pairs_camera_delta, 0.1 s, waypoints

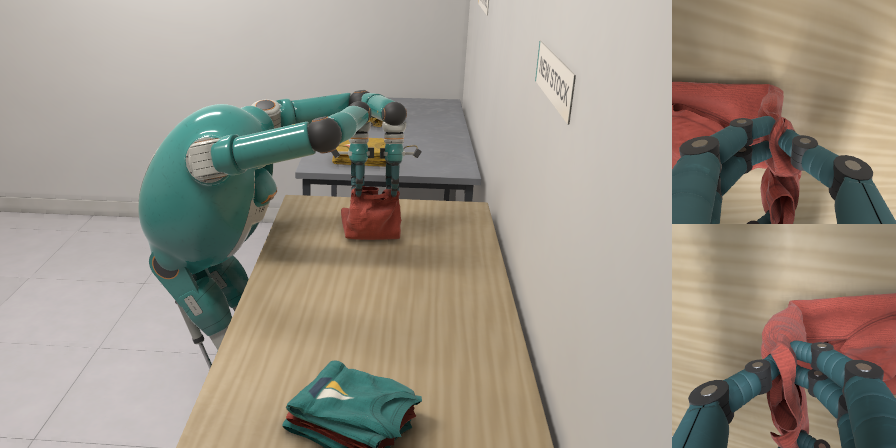R 68 -99 2256, 0 98 20, -4 -20 98, 1, tips 0 -8 145, 12 11 146, -12 9 146. L 176 -98 2261, 1 98 18, 4 18 -98, 1, tips 0 3 144, 12 -15 146, -12 -15 145. Base. Camera 945, 1 -92 -39

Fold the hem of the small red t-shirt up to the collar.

R: position x=-2 y=-21 z=+43 rotation rx=-1.1 ry=-0.2 rz=+0.2 grip=-1 thumb thumb_x=+0 thumb_y=+21 thumb_z=-12 index index_x=+0 index_y=-17 index_z=-7 middle middle_x=+0 middle_y=-17 middle_z=-8 | L: position x=-2 y=-21 z=+45 rotation rx=-1.3 ry=+0.0 rz=+0.3 grip=-1 thumb thumb_x=+0 thumb_y=-19 thumb_z=-12 index index_x=+0 index_y=+19 index_z=-8 middle middle_x=+0 middle_y=+14 middle_z=-5 | base forward=-1 left=+0 turn_left=+0.0
